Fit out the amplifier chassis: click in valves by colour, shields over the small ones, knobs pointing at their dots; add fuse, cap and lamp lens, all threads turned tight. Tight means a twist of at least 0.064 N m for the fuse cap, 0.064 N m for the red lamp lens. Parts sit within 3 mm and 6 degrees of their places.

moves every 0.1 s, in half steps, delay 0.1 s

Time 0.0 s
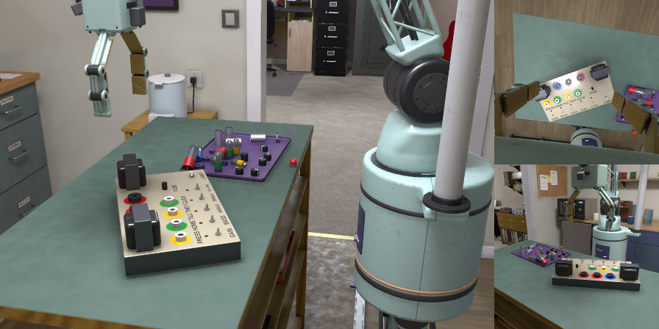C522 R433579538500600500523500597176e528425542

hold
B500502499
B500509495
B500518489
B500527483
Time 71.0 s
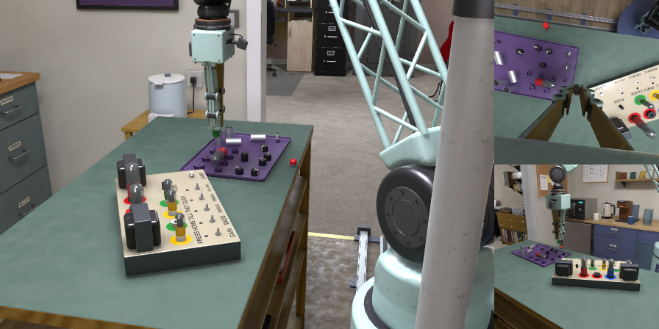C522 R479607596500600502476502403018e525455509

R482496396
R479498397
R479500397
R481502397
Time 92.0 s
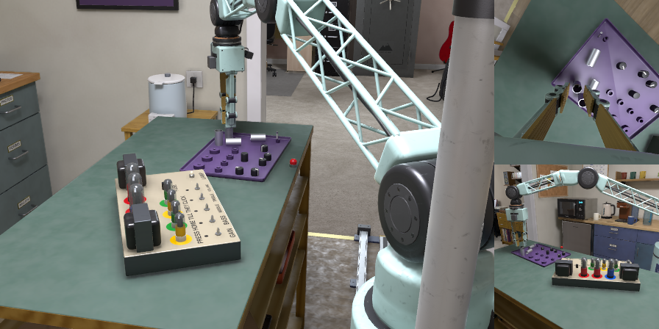C522 R485631679500600499529499404039e522526569

R500534500
R499526502
R500516500
R500506500
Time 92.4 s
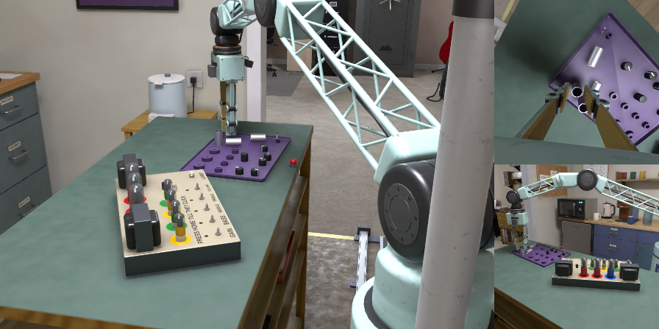C522 R485637679500600499529499404039e522528570

hold
hold
R500500500502500501461
hold
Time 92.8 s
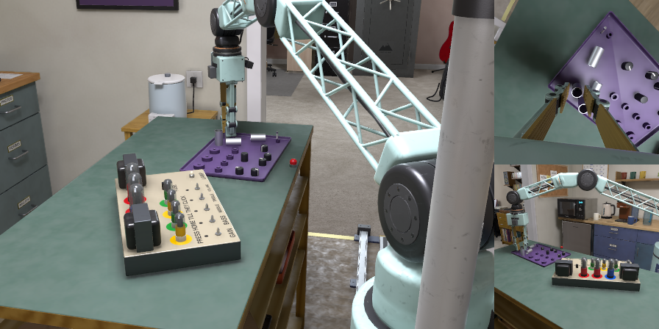C522 R485638679500600500529500404039e522528570

hold
hold
hold
hold
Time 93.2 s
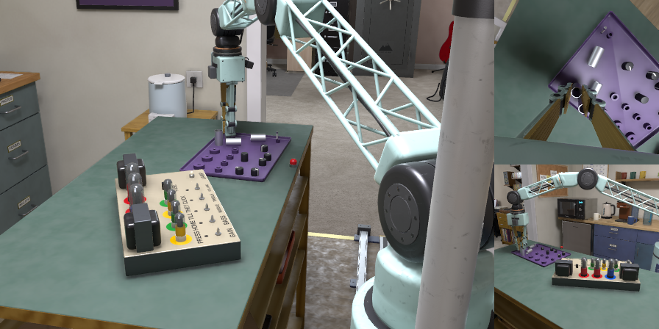C522 R485638679500600500529500404026e522527569

hold
hold
R500486500
R500470500
R499450497
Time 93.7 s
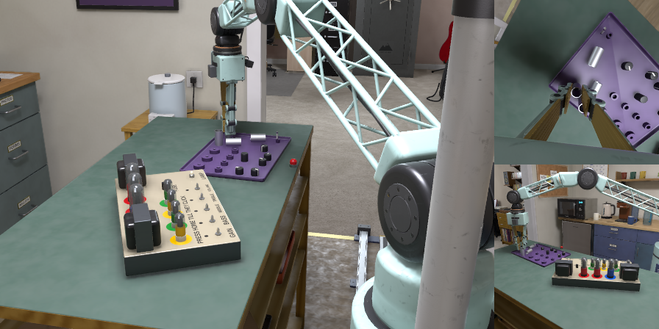C522 R485637679500600500529500404025e522526569

R499440493
R497424475498500499500
R492418456
R488426435
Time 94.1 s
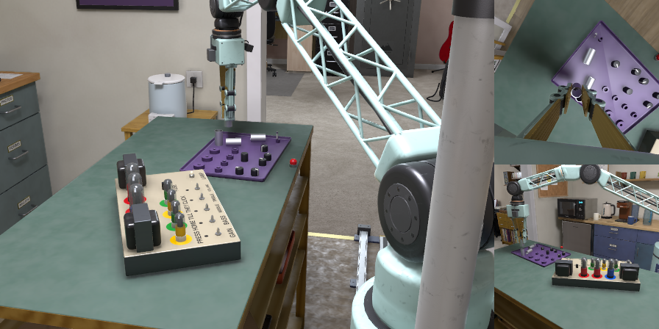C522 R485621675499600500529501404025e523518566

R486442417
R484458405
R484466401
R484474401496502498500
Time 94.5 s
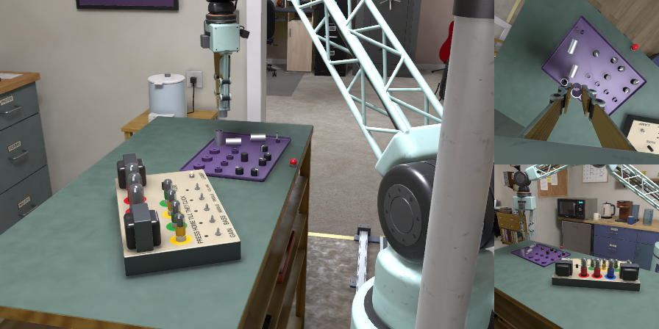C522 R481610657500600502529502404025e522495551

R485478399
R484482396
R482484396
R483488398
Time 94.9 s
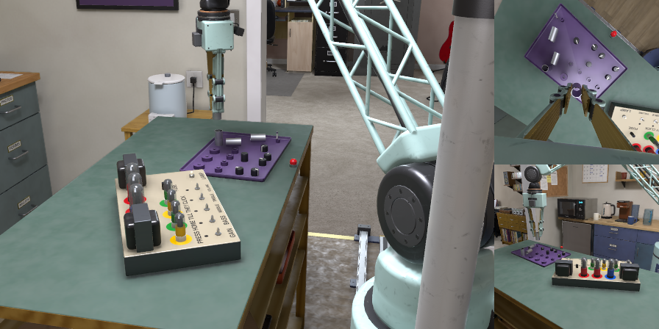C522 R478605634500600502528502404025e522477535

R483490398
R483492398
R483492398496502500500
R483494398
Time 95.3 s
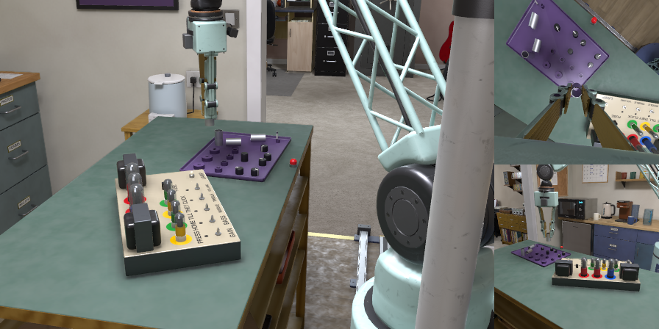C522 R474603611500600502528502404025e522464520

R483496398
R481498397
R481496397
R483496398
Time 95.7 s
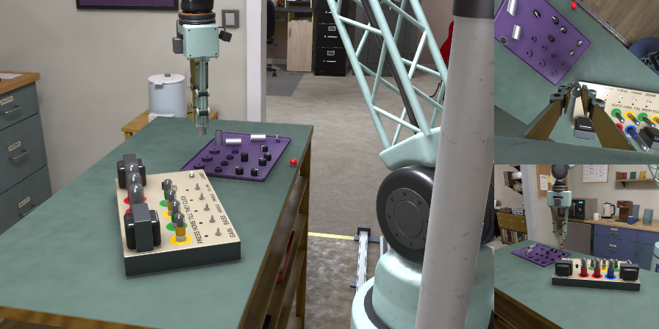C522 R470602589500600502527502404025e522454505

R483500398
R481500397
R481500397496502500500
R484502396
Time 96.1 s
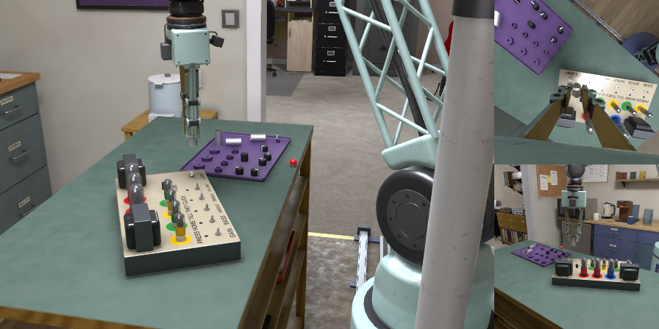C522 R466602566500600502527502404025e522446491

R483504398
R481506397
R480506399
R481510402
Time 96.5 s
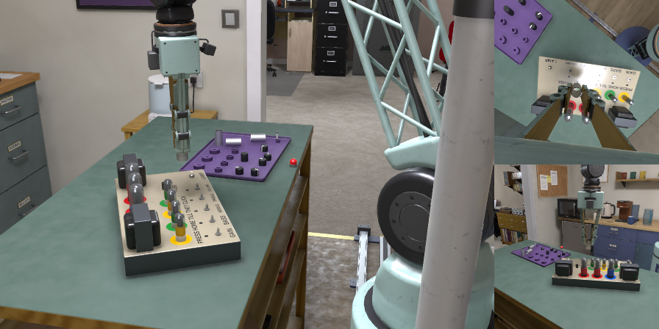C522 R462603543500600502526502403025e522441478

R484514407
R486520428
R491520453496502500500
R494522478
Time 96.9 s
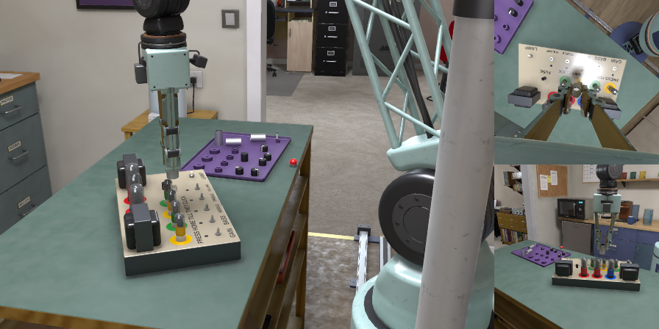C522 R459606525500600502526502403025e522438468

R497520492
R498512499
hold
hold
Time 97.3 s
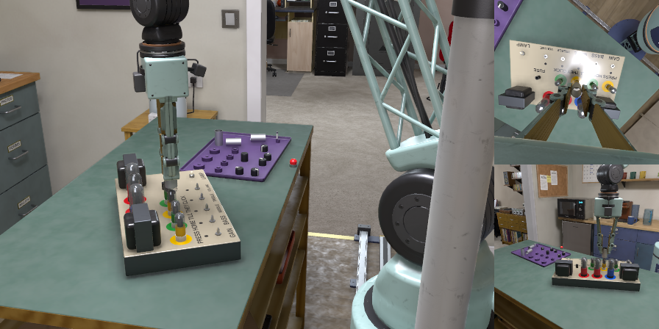C522 R458610523500600500525500403025e519439470

hold
hold
R500512500
R498524499502500501500
R498532499
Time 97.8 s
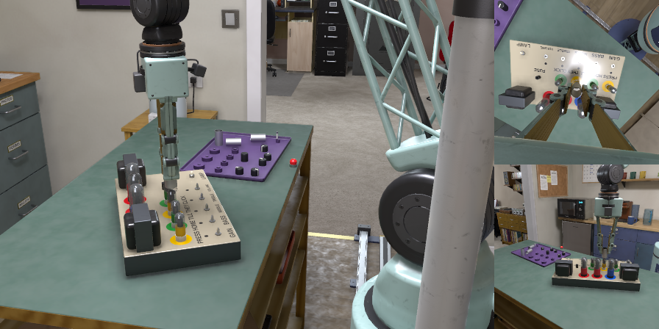C522 R458610523500600500525500403025e519440470

R500532500
R500536500
R500536500
R500532500
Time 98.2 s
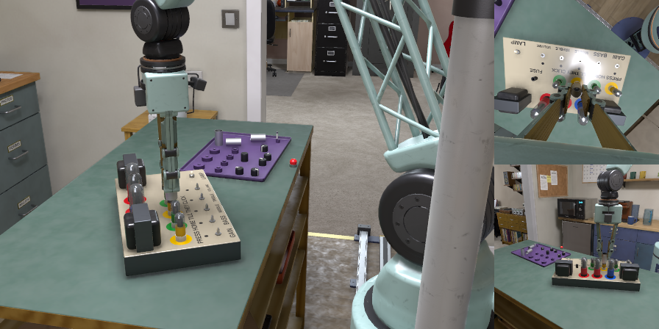C522 R458618523500600501525501403025e515442473

R500526500
R500520500
R500516500
R500512500
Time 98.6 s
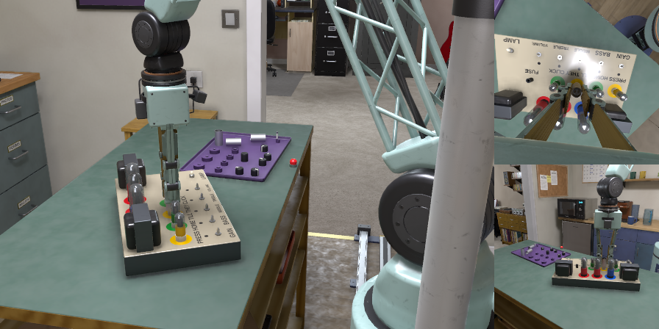C522 R458624523500600501525501403025e511444476

R500510500
R500510500
R500512500
R500514500
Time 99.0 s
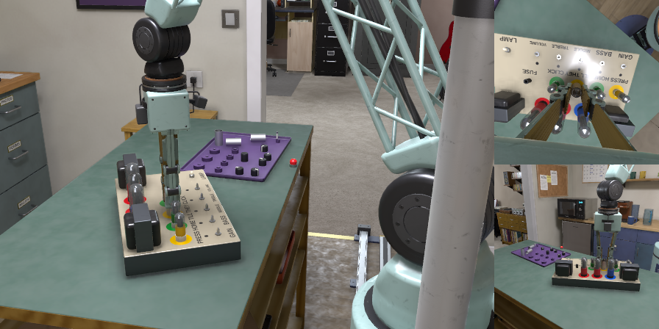C522 R458626523500600501525501403025e510445477

R499516502
R499516502
hold
hold
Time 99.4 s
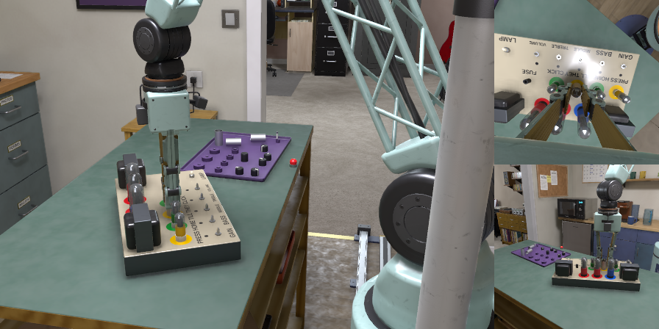C522 R458627523500600501525501403025e510446478

R500508500
R500502500500500500510
R500500500500500500509
hold
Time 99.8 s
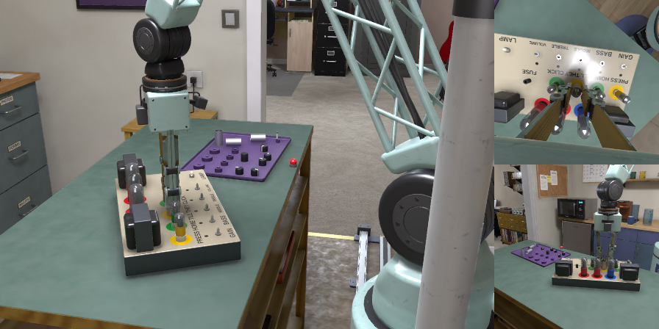C522 R458627523500600501525501403025e510446478

hold
hold
hold
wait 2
R500484500
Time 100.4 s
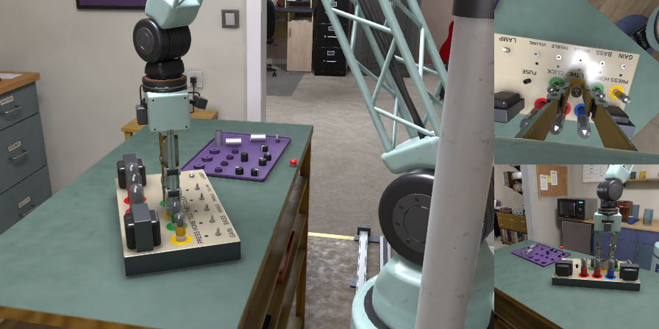C522 R458627523500600501525501403034e510446478

R500468500
R500448500
R501440509501500498500
R512440539500502494500
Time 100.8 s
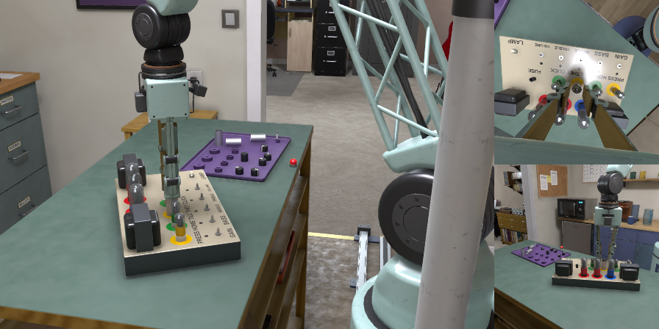C522 R458620523499600501525501403034e514443474

R524452574500504489506
R530470596501504487500
R531482603501504487500
R532492608503504488500
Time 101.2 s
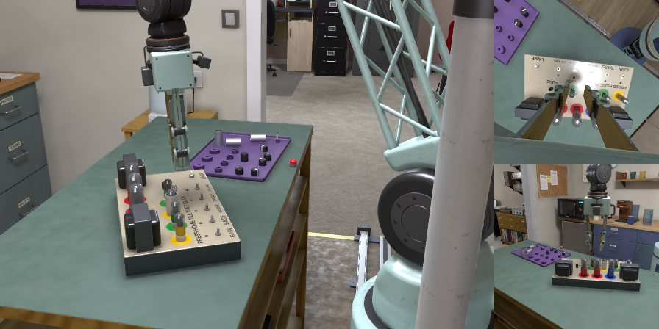C522 R463608539506600501523500403040e518442476

R534496609503504486500
R533496606505504487500
R532500608506504485500
R534502607506504485500
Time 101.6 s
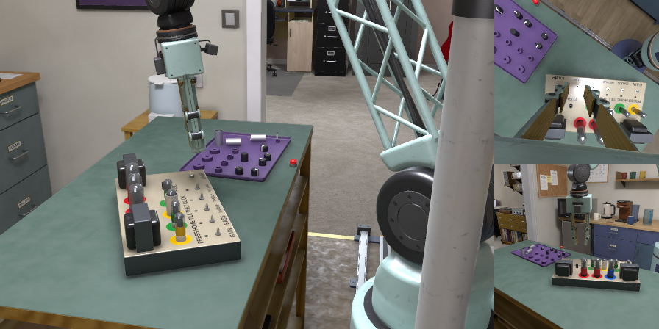C522 R470607562514599500520498402040e517448489

R532502608505504487500
R534502607507504488500
R532504608507504488500
R532506608506504485500
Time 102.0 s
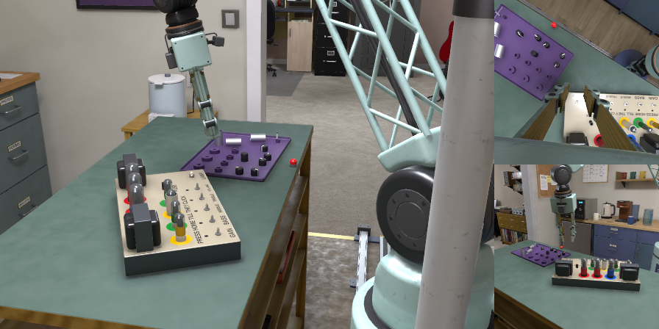C522 R478607585522597501516497401040e514456503

R534506609506504485500
R534508607507504488500
R533508606507502488500
R532510608505502487500
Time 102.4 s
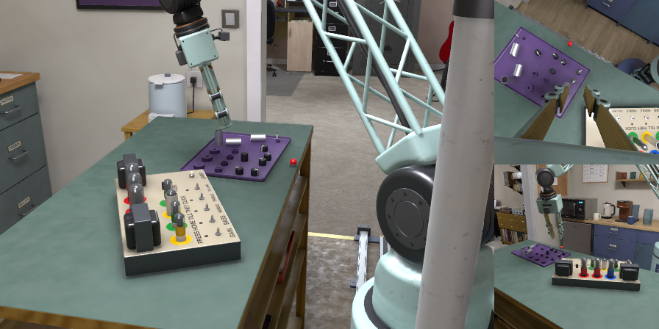C522 R485607608531595501512497401040e512467518

R532512608505504487500
R534514607508504486500
R534514607508502486500
R533516606505502487500
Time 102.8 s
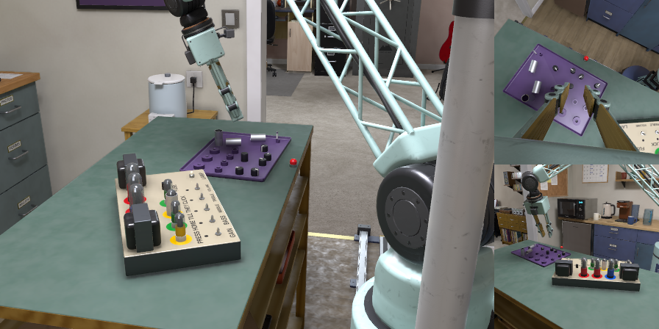C522 R492609631539592501509497400040e511481534

R534520607505502487500
R533524606506502485500
R533526604508502486500
R531532599507502488500
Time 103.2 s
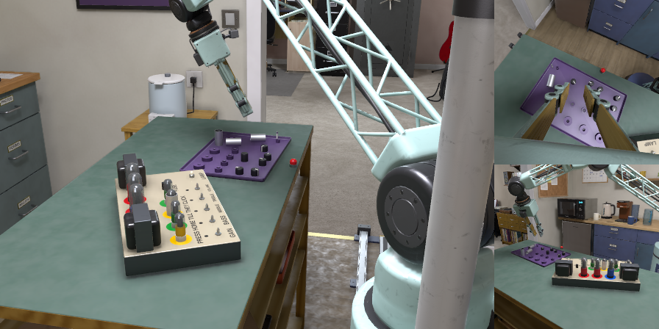C522 R499612654546589500506497400040e509501550

R529538589505502487500
R524550579505502487500
R521562567505502487500
R515564547507500488500
